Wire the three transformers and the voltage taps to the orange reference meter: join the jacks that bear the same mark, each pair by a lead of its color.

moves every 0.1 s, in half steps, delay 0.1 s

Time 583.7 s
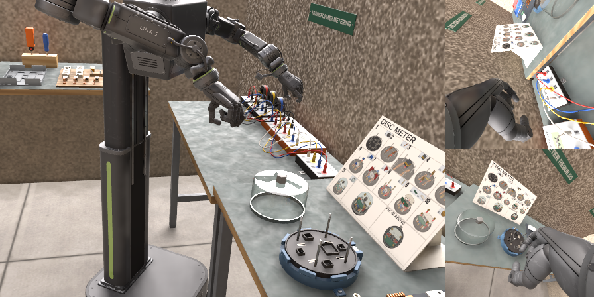C524 R512595494500600500598500481012t514522591i514557592m505537562r492534555l482533550e419526487 L581619647535591524437503577018t514482591i514439591m506464562r492466555l482467550e517570720

L475424526475470530500e509280491
L475424526473470530500e485304480
L476424529472470529500e462338476
L477426531471470524500
L480436528475474521500
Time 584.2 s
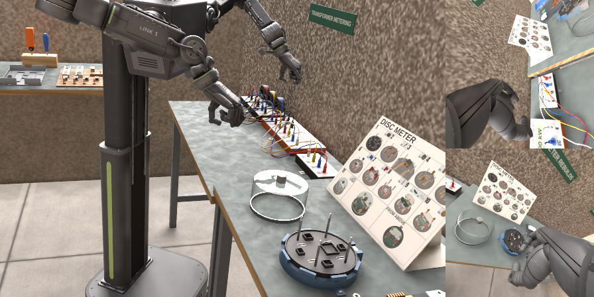C524 R512595494500600500598500481012t514522591i514557592m505537562r492534555l482533550e419526488 L575603652510599511421501561018t514482591i514439591m506464562r492466555l482467550e517530719

L485450524480480515500
L492470514487488509500
hold
hold
L499498502
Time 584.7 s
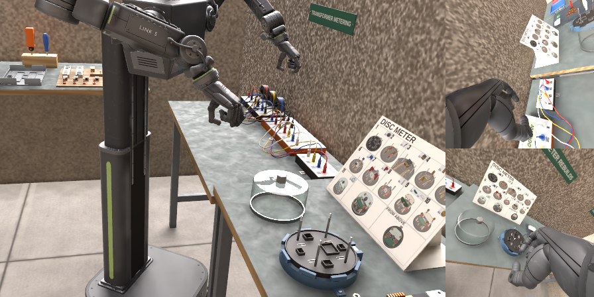C524 R512595494500600500598500481012t514522591i514557592m505537562r492534555l482533550e419526487 L573595655500600500414500552018t514482591i514439591m506464562r492466555l482467550e509514715

L497498501
L497500503t500497499i500503500
L498510510506504496500t500495499i500505500
L501524518512512492500
L502540529522520486500t500497500i500504500
L502552538526524481500
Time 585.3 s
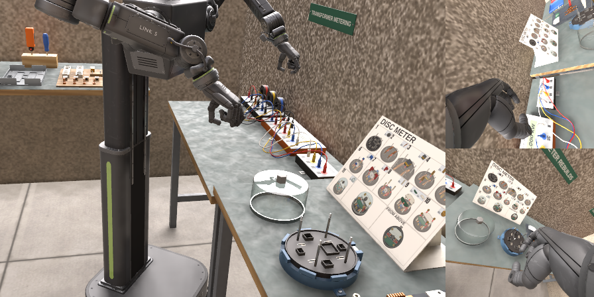C524 R512595494500600500598500481012t514522591i514557592m505537562r492534555l482533550e419526487 L573597657502600503416500554012t514478590i514443591m506464562r492466555l482467550e509515716

L502558543530528478500t500498500
L502560545529528476500t500501500i500502500l500500499
L501562547529528474500t500501499i500502499m500500498r500500498l500500498
L503562547528528473500t500501500i500501500m499500500r500500501l501500500
L503564546527528470500t500498500i500501500m500500499r500500499l500500499
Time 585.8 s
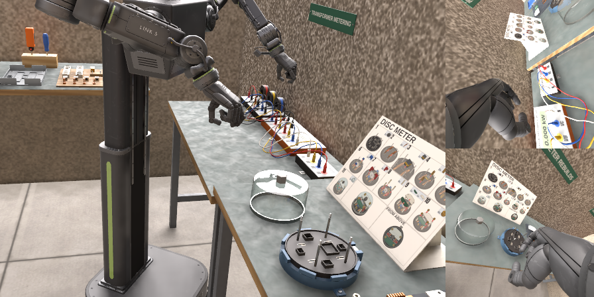C524 R512595494500600500598500481012t514522591i514557592m505537562r492534555l482533550e419526487 L575609666520596520428500569009t514477590i515446591m506464562r492466555l482467549e509524720

L503564546525530470500t501499501i500499501m500500501r500500501l500500501
L502564545523530469500
L501564547523530469500t500499500i500499500
L501566547521528468500
L500566548521528468500
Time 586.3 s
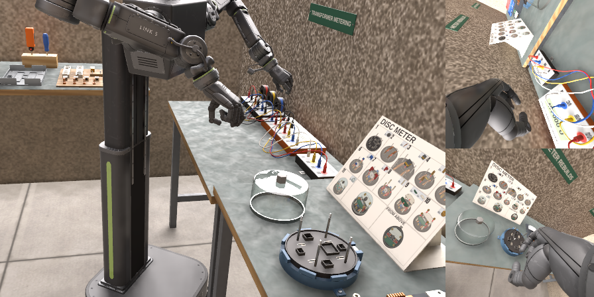C524 R512595494500600500598500481012t514522591i514557592m505537562r492534555l482533550e419526487 L577623676546584529445501583009t515476591i515446592m505464562r492466555l482467550e507536725

L500568548519528467500
L500570548518530464500
L502572549517530464500
L502576549514530465500
L504582548511530466500
